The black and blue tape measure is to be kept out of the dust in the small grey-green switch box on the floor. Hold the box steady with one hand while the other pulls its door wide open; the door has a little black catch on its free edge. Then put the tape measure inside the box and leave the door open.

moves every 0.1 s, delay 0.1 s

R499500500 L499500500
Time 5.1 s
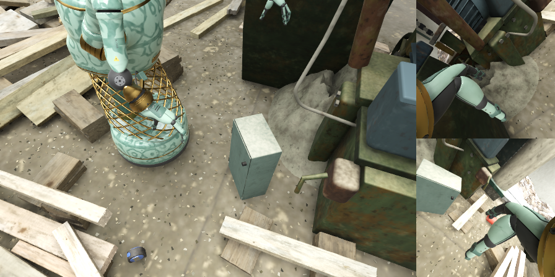C553 R470641363500600500593500462080t513490603i518589604m503590605e443552398 L565631501500600500407500537081t513510603i518411604m503411605e495563511

R499501500 L499501500
R499505500e502505499 L499504500e502506499
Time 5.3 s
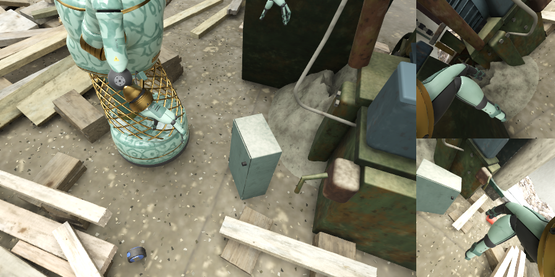C553 R470641363500600500593500462080t513490603i518589604m503590605e443552397 L565631502500600500407500537081t513510603i518411604m503411605e496563511

R499509500e501510500 L499508500e501511499
R500513500e500514500 L499512500e501515498
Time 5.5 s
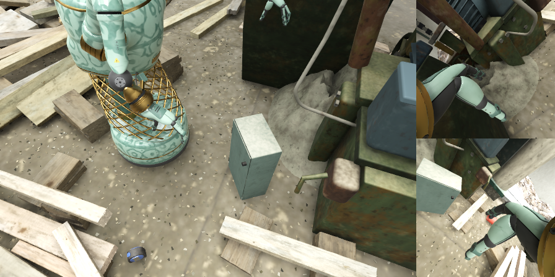C553 R470643363500600500593500462080t513490603i518589604m503590605e443554397 L565633502500600500407500537081t513510603i518411604m503411605e496565511

R500516500e501517500 L499516500e501518498
R499520500e502520499 L499520500e502521499
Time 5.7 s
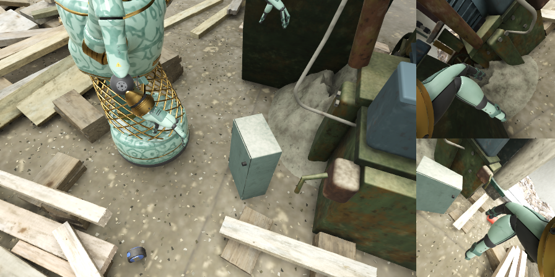C553 R471646363500600500593500462080t513490603i518589604m503590605e443556397 L565635502500600500407500538081t513510603i518411604m503411605e496566511

R499524500e504523497 L499523500e503523500
R499526500e505524496 L499525500e503524501
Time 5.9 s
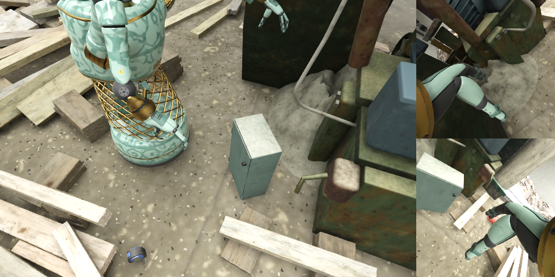C553 R470651363500600500593500462080t513490603i518589604m503590605e443560397 L565641502500600500407500537081t513510603i518411604m503411605e496571511

R499523500e503522498 L499522500e502522500
R499519501e501520500 L499519500e501521499
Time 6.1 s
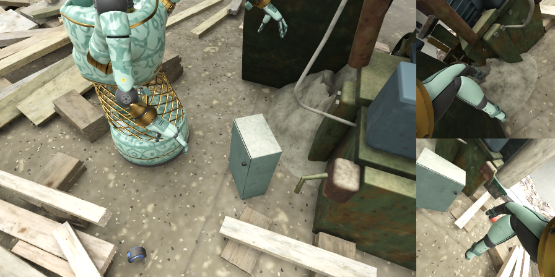C553 R470656363500600500593500462080t513490603i518589604m503590605e444565396 L565646501500600500407500538081t513510603i518411604m503411605e496576511

R499519501e501520500 L499518500e501521498
R499520500e501521499 L499519500e502521498
